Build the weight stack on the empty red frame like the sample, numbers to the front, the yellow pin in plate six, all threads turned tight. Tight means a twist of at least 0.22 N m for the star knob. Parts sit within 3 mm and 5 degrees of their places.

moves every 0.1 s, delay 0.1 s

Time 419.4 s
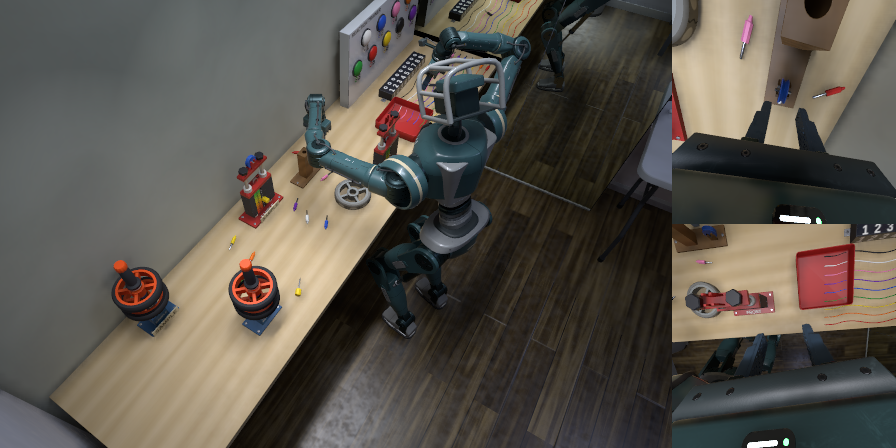C554 R585787622475596511541500591051e668759633 L477854610499600500415499553035e483793536

hold
hold
hold
R500500501
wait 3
L500506499
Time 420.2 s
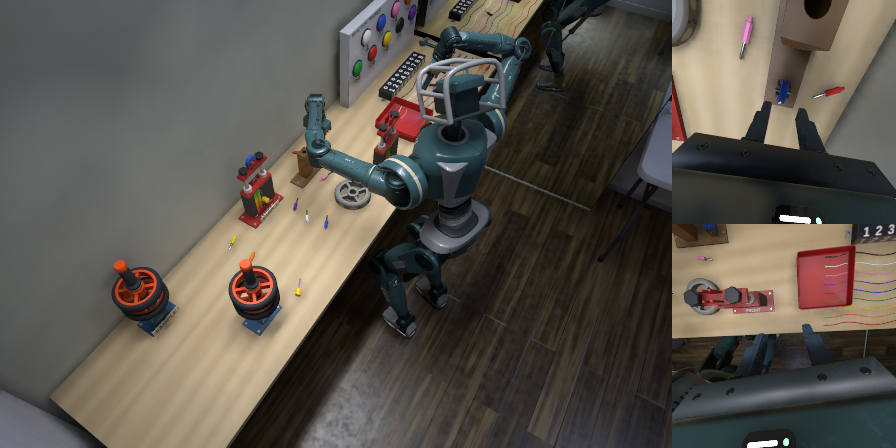C554 R585787622476596511540500591051e668759633 L477854610499600500415499553035e483793536

L500514497501501499500
L500521497501501498500
L499523498
L500521499
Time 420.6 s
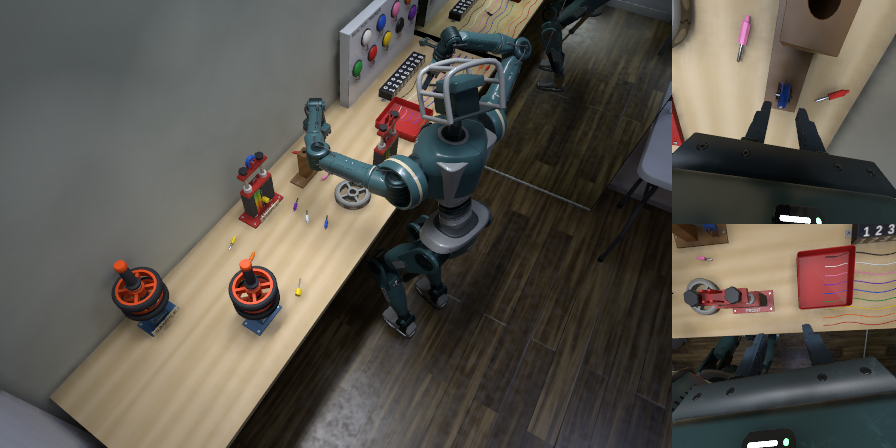C554 R585787622476596511540500591051e668759633 L477859609500600501416500554035e483796535

L500518499
L500513500501500500500
L500509500
L500504500
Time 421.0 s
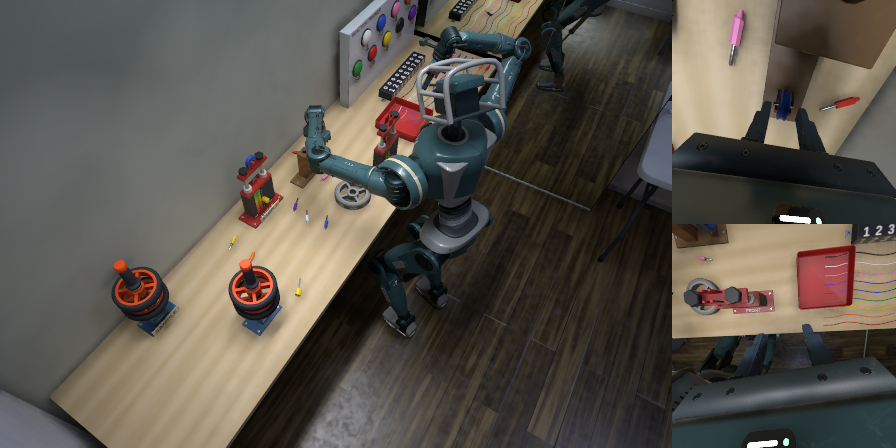C554 R585787622476596511540500591051e668759633 L477867609501600501416500554035e484801535

hold
hold
L500500500500500500472
L500501500
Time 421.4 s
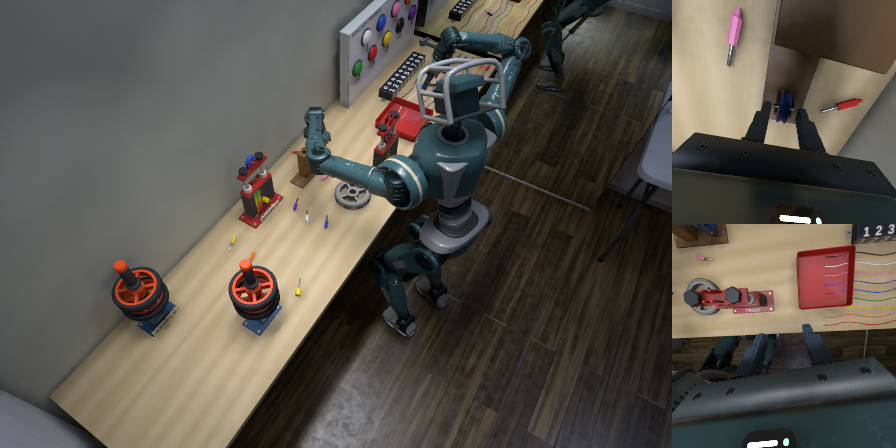C554 R585787622476596511540500591051e668759633 L477868609501600501416500554033e484801535

hold
L500500500500500500476
hold
hold
